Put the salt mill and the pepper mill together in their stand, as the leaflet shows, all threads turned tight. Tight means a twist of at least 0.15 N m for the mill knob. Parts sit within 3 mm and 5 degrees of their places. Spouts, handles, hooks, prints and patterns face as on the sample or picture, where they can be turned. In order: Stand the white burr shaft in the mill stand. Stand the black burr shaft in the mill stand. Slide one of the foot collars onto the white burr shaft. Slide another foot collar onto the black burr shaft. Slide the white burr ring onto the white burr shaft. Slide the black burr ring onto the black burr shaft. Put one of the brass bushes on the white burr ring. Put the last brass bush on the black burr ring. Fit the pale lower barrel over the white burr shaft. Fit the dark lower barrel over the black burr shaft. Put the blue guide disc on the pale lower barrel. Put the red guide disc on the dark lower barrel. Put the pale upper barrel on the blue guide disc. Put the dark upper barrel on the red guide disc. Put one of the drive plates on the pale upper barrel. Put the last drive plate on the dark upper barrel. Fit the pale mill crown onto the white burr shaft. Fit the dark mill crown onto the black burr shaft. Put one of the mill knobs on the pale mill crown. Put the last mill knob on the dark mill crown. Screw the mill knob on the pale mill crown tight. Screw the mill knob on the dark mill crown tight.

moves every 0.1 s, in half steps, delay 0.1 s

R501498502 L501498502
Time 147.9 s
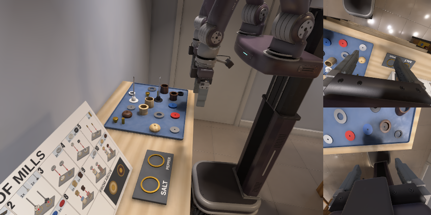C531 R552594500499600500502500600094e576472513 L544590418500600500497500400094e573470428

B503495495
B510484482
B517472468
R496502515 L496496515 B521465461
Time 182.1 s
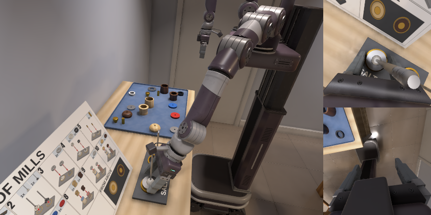C531 R573593571499600500515500599094e580467570 L504638361451586490480499598063e562534402

L572438552502502499500
L564434569502504499500
L546436585502510499500
L528440598502516499500
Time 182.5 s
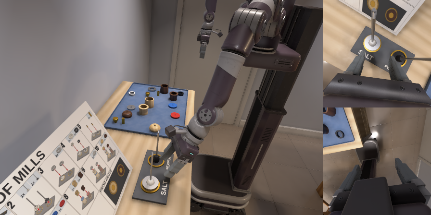C531 R573593571499600500515500599094e580467570 L517626372450586491482500598063e567513406

L511448608502522499500
L499456612502524499500
L493464613503526500500
L487468615503526500500
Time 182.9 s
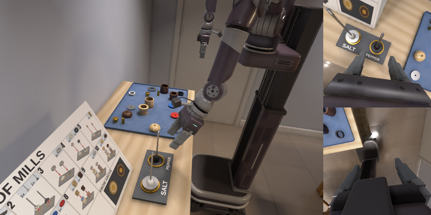C531 R573593571499600500515500599094e580467570 L519615394450587498497500600063e567501418

L482474616502526499500
L479480616500526500500
L478484617501526502500
L475488616503526500500
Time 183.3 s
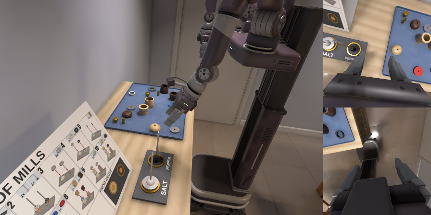C531 R573593571499600500515500599094e580467570 L515610418451587507515501599063e564496431

L475492616503526500500
L475496616501526502500
L476500618501526502500
L478502617503526500500
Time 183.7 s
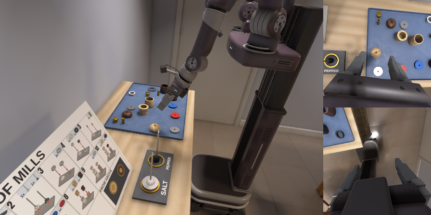C531 R573593571499600500515500599094e580467570 L510609440452587515531500595063e561495441

L478504614503526500505
L479508616501526502500
L479512616501526502500
L482514616503526500500
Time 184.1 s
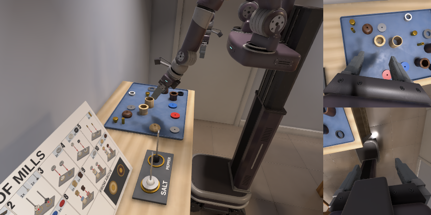C531 R573593571499600500515500599094e580467570 L505611467457587525550500586068e555498458

L482516616503526500500
L483516613501526502500
L485520616501528502500
L487522613501526502500
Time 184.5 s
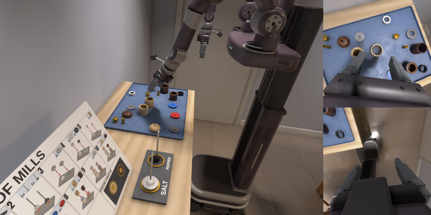C531 R573593572499600500515500599094e580467570 L501615489462587532564500577068e551501468

L487524613501524502500
L489526616503524500500
L491528612503520500500e468532569
L492530609501516502500
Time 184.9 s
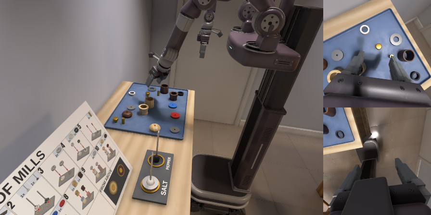C531 R573593572499600500515500599094e581467570 L498621513468587538577500564068e547509482

L494532605501510502500
L495530597
L498522580
L498514553
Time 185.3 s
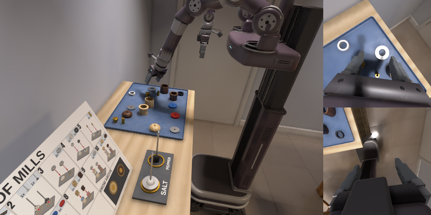C531 R573593572499600500515500599094e580467570 L497629537471587541581500558068e544519499

L499508530
hold
L500498503
hold
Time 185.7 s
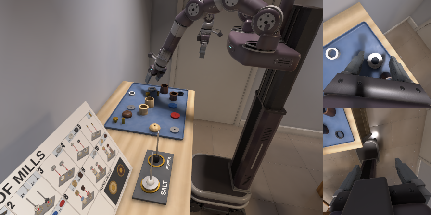C531 R573593572499600500515500599094e580467570 L497630543471586541581500558068e544521501

hold
L502508499
L502520499
L503536498
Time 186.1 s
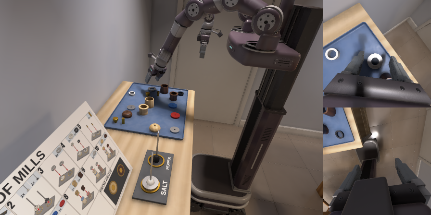C531 R573593572499600500515500599094e580467570 L496631544471586541581500558068e544522501

L502548496
L500544497
L500530500
L502518499
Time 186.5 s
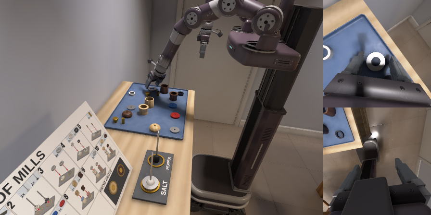C531 R573593572499600500515500599094e580467570 L496641543471586541581500558068e544532501

L502508499
hold
hold
hold
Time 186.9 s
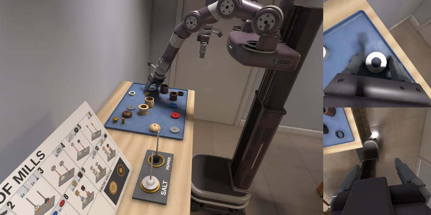C531 R573593572499600500515500599094e580467570 L496643543471586541581500558068e544534501

L502498499500500500460
L502498499500500500460
L503500498500500500460
L503500498500500500490
L503500498500500500490
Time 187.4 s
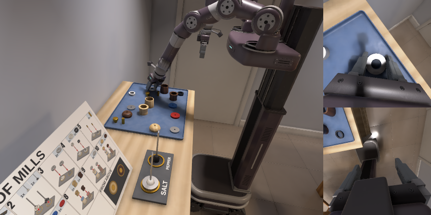C531 R573593572499600500515500599094e580467570 L496643543471586541581500558049e544534501

L503500498500500500490
hold
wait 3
L503484490
L504466478
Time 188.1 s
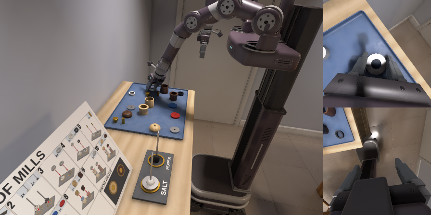C531 R573593572499600500515500599094e580467570 L496643543471586541582500558049e544534501

L503446453
L508436425500498500500
L509436410500492500500
L509440400499486498500
